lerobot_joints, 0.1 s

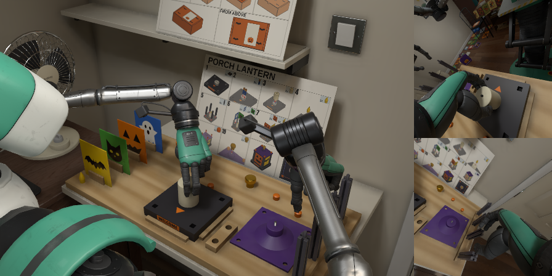R joints 77 75 -54 120 -112 81 -135, 492 -292 1045, -1 0 -100, 100 -6 -1, 40, tips 15 19 124, 24 74 125, 6 74 125, -10 40 66, -22 39 60. L joints 93 20 -88 66 123 -85 -86, 505 9 937, 1 0 -100, 63 78 0, 44, tips 16 -18 125, 24 -77 126, 6 -77 126, -10 -42 56, -22 -42 51. Torso joints 241. Base. Camera -119 -508 1556, 69 51 -52, 59 -81 0
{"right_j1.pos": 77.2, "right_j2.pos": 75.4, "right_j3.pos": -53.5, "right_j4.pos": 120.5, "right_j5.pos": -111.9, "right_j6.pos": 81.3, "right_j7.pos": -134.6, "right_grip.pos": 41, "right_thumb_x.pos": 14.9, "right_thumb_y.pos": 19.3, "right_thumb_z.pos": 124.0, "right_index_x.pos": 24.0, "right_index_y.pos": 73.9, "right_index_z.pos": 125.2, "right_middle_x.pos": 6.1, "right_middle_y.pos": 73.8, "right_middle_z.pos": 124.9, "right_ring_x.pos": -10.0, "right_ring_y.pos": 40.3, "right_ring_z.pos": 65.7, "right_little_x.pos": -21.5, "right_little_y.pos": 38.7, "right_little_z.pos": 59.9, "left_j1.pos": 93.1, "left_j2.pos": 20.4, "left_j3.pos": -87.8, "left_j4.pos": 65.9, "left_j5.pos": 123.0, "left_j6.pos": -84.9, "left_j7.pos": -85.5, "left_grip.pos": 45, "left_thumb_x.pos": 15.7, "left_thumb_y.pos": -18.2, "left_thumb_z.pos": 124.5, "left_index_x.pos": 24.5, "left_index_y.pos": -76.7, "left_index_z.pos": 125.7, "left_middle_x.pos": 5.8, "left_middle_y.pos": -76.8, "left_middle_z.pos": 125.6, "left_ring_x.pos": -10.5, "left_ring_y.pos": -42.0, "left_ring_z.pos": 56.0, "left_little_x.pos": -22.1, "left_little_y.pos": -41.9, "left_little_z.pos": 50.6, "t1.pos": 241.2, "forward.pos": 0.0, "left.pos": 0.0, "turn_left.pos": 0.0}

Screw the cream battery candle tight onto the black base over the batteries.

{"right_j1.pos": 77.2, "right_j2.pos": 75.4, "right_j3.pos": -53.5, "right_j4.pos": 120.3, "right_j5.pos": -111.8, "right_j6.pos": 81.3, "right_j7.pos": -134.7, "right_grip.pos": 41, "right_thumb_x.pos": 15.0, "right_thumb_y.pos": 19.4, "right_thumb_z.pos": 124.0, "right_index_x.pos": 24.0, "right_index_y.pos": 73.7, "right_index_z.pos": 125.1, "right_middle_x.pos": 6.1, "right_middle_y.pos": 73.9, "right_middle_z.pos": 124.9, "right_ring_x.pos": -10.1, "right_ring_y.pos": 40.3, "right_ring_z.pos": 65.6, "right_little_x.pos": -21.3, "right_little_y.pos": 38.6, "right_little_z.pos": 59.9, "left_j1.pos": 95.0, "left_j2.pos": 7.1, "left_j3.pos": -90.8, "left_j4.pos": 47.8, "left_j5.pos": 122.9, "left_j6.pos": -103.3, "left_j7.pos": -112.5, "left_grip.pos": 30, "left_thumb_x.pos": 14.5, "left_thumb_y.pos": -34.9, "left_thumb_z.pos": 121.0, "left_index_x.pos": 22.4, "left_index_y.pos": -66.6, "left_index_z.pos": 123.7, "left_middle_x.pos": 6.8, "left_middle_y.pos": -66.7, "left_middle_z.pos": 122.6, "left_ring_x.pos": -10.7, "left_ring_y.pos": -42.2, "left_ring_z.pos": 55.9, "left_little_x.pos": -21.5, "left_little_y.pos": -41.5, "left_little_z.pos": 50.8, "t1.pos": 240.6, "forward.pos": 0.1, "left.pos": 0.1, "turn_left.pos": 0.0}
